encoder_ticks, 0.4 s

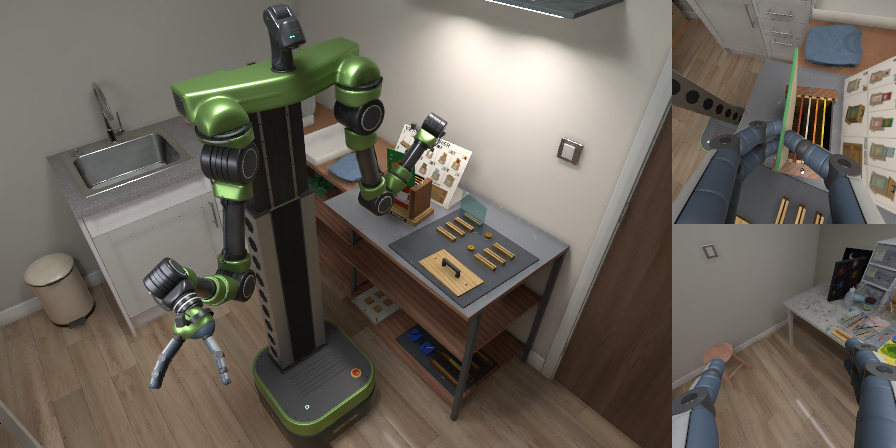R joints 56 11 132 57 -94 77, 472 -557 458, 71 -50 -50, -57 -82 0, 126, tips 0 -75 146, 12 74 147, -12 74 147. L joints 92 6 125 149 98 -17, -57 599 314, -51 -23 -83, -21 97 -14, 0, tips 0 6 144, 12 -8 146, -12 -8 146. Torso joints 740. Base. Camera 1136 -630 1331, -64 45 -63, 60 80 -4
2684,2168,3552,2697,979,2925,126,0,-75,146,12,74,147,-12,74,147,3089,2119,3467,3741,3158,1852,0,0,6,144,12,-8,146,-12,-8,146,740,0,0,2048

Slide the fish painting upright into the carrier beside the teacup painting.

2684,2168,3552,2697,979,2925,126,0,-75,146,12,74,147,-12,74,147,3058,2082,3420,3701,3092,1896,0,0,-18,129,12,17,132,-12,18,131,740,0,0,2048
